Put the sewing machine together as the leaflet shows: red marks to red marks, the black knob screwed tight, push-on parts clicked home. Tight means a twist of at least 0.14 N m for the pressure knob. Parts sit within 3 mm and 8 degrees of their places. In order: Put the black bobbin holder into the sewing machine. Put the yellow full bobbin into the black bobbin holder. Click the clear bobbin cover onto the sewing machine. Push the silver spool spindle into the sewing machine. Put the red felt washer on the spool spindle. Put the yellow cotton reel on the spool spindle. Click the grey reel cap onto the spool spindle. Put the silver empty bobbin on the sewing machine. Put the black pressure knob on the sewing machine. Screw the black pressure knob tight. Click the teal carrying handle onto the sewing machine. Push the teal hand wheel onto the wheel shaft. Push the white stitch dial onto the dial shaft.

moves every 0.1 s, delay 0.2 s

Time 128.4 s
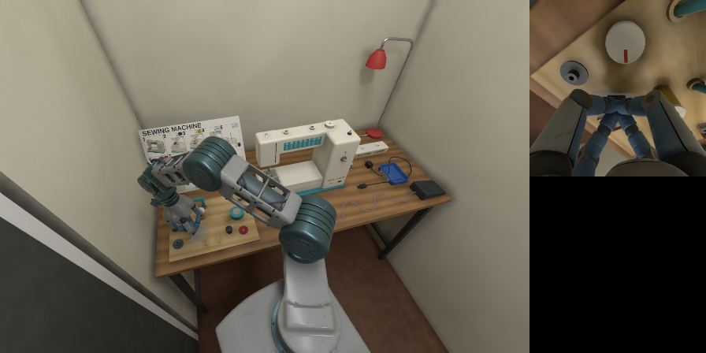C548 R430690360524597492586482548003t500489653i509500653m500510654r491500653e469587340 E474547

Rt500497502i502500501m500500501r498500501
Rt500496502i504500502m500502501r496500502
hold
Rt500501500i499500500m500498499r501500500
Rt500509496i488500493m500486492r513500493
Rt500515491i477500485m500476484r523500485
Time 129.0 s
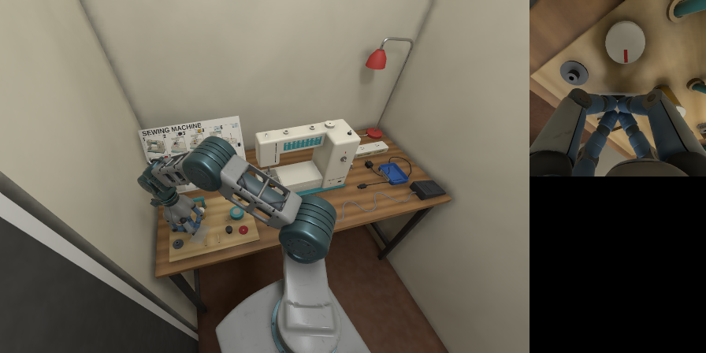C548 R430690360524597492586482548009t500485656i513500655m500513655r487500655e469587340 E474547

Rt500514492
Rt500506496i488500493m500487492r512500492
Rt500501499i495500497m500493496r505500497
Rt500499500i499500499m500497498r501500499
Rt500494502i507500502m500506501r492500502
Rt500490503i514500503m500514503r485500503
Rt500490502i514500503m500514503r485500503
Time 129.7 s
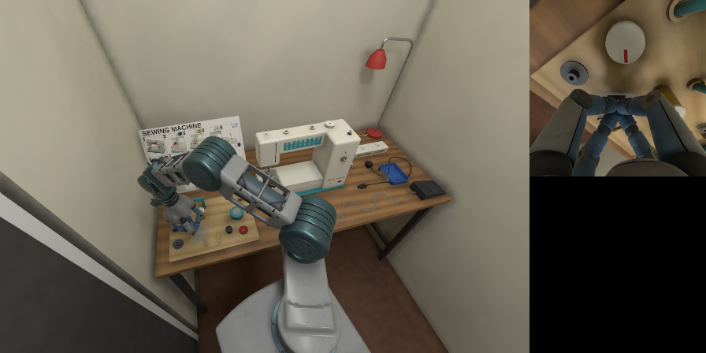C548 R430690360524597492586482548005t500487654i510500654m500511654r490500654e469587340 E474547

Ri509500502m500509502r491500502
Rt500498501r497500501
R499504499m500500501
R498509498500501501500t500501500i500500501m500499500r501500500
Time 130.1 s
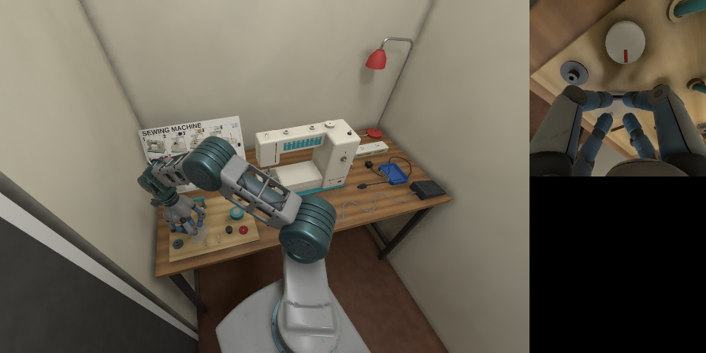C548 R430690360524597492586482548029t500477657i524500657m500525657r475500657e469587340 E474547

R499511498i499500501
R500509499500500501500i499500500m500499500
R498505500501500502500i499500500m500499500r501500500
R496502501501500503500m500499500
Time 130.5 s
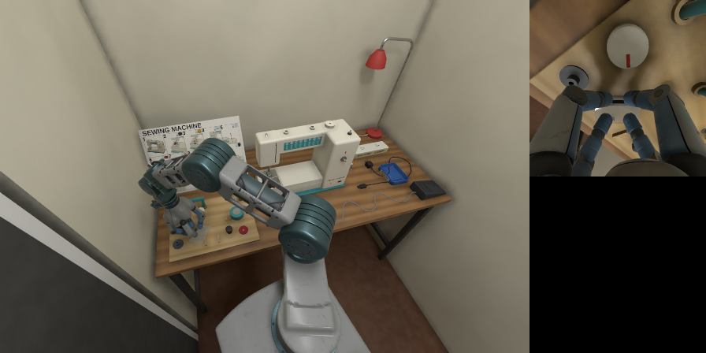C548 R430693359524597492586483548029t500477657i524500658m500525658r475500657e469588340 E474547

R495500501501500504500i499500500m500499500
R495500501501500504500m500498500r501500500
R496500501502500505500m500499500
R497500501502500505500
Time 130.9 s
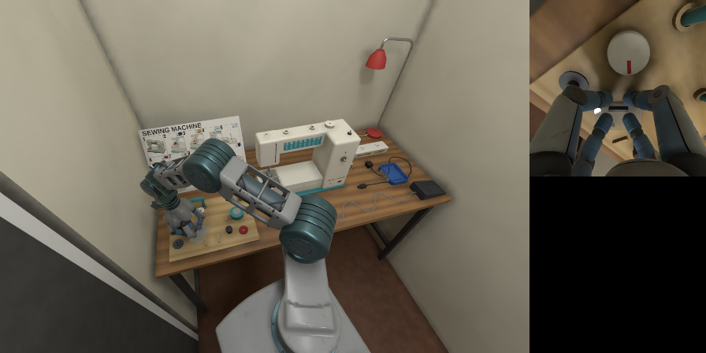C548 R428695360519598493587486548028t500477657i523500658m500524658r476500657e469588340 E474547

R501499500502500506500
R504499498503500508500
R504499498502500507500
hold
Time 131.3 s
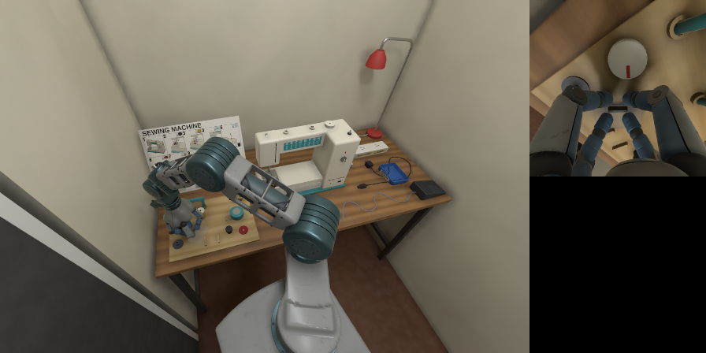C548 R427695360513599496588491547027t500477657i523500658m500523658r477500657e472587340 E474547

R500500501
hold
hold
hold
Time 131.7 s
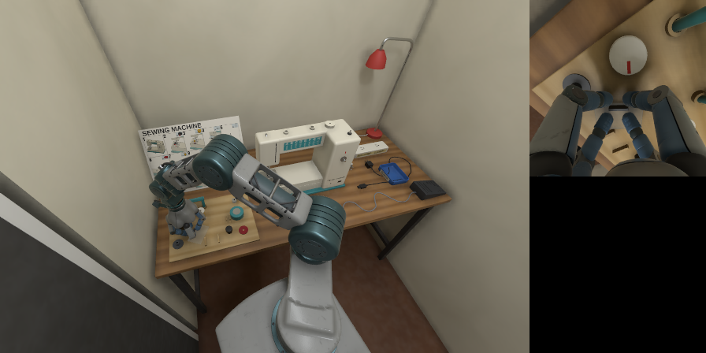C548 R428695359506600498588495547027t500477657i523500658m500523658r477500657e476584339 E474547

R502502499500498500500
R504503498500496500500
R503503499
R501503499
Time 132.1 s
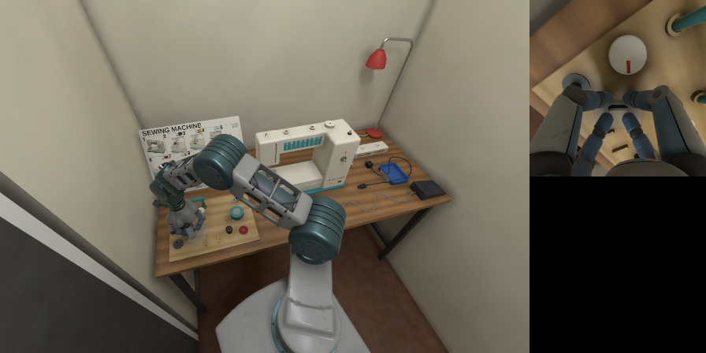C548 R428695359506600498588495548027t500477657i523500658m500523658r477500657e476584339 E474547

hold
R500502499500499500500
hold
hold
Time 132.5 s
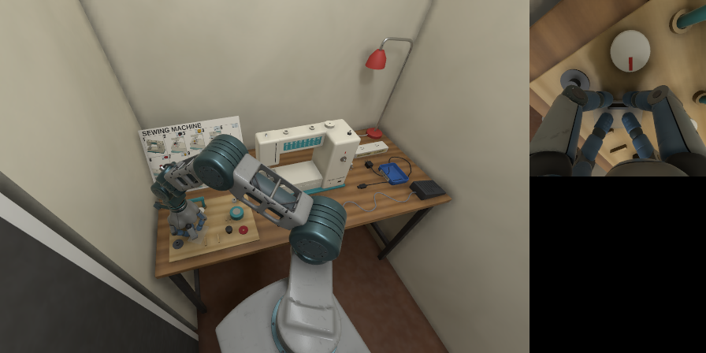C547 R429696359507600498586495550026t500477657i523500658m500522657r477500657e476584339 E474547

R500501499
Rt500505500i495500500m500496500r504500500
hold
Rt500505500i495500500m500495500r504500500
R499501499t500499500i495500500m500495500r504500500
Rt500499500i499500500m500495500r504500501
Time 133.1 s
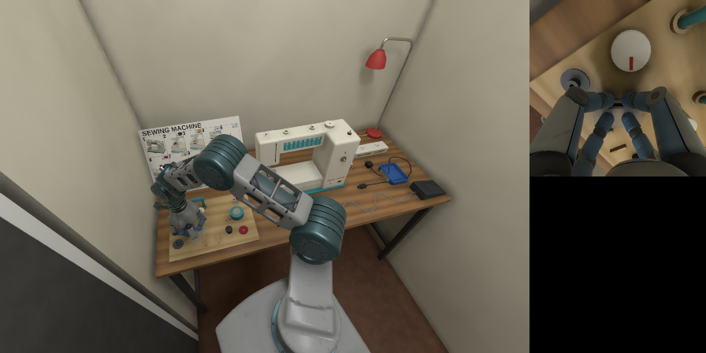C547 R429695359507600498586495551022t500481657i520500658m500521658r480500657e476584338 E474547

Rm500494499r504500500
Rm500494500r505500500
Rm500494499r505500500
Rm500494500r505500500
